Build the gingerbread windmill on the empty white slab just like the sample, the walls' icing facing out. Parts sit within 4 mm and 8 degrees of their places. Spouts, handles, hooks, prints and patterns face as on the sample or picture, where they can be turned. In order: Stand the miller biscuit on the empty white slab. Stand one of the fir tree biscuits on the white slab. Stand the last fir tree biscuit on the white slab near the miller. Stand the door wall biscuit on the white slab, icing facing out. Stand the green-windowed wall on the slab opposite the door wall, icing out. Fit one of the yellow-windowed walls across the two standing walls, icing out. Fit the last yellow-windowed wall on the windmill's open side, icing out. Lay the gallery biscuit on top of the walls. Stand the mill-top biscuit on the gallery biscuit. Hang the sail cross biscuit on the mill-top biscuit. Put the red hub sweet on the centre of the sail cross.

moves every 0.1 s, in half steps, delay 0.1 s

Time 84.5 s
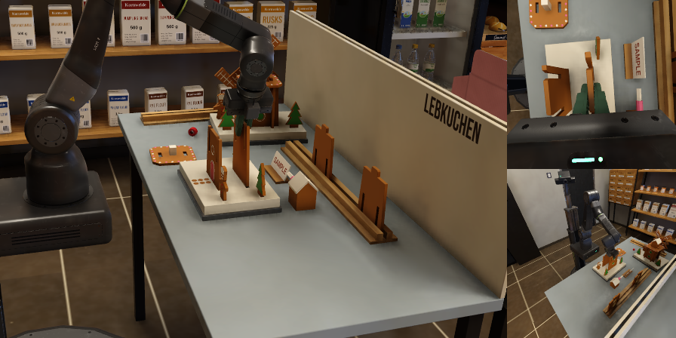C524 R500659653487592538595500531008e434548633

R502504492506502502500
R500502492506500502500
R500500494
hold
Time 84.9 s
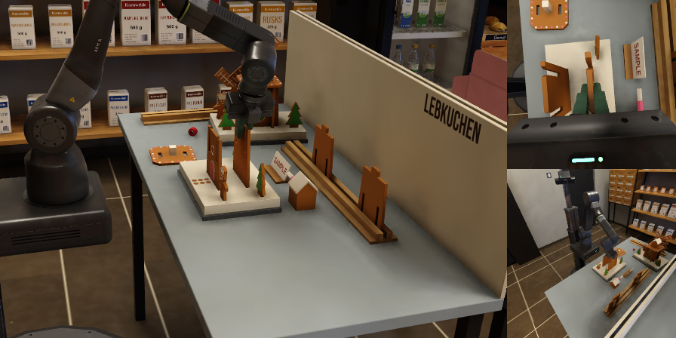C524 R501660652486590542595500531008e436548631

hold
R498510499
R498522499
R498522499
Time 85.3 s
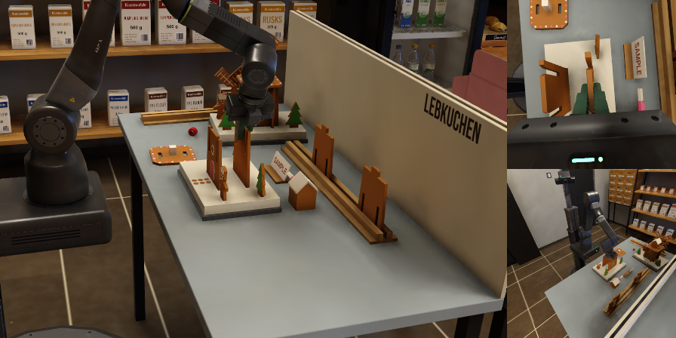C524 R501662651486590542595500531008e437549631

R498514499502502501505
R498506499
hold
hold
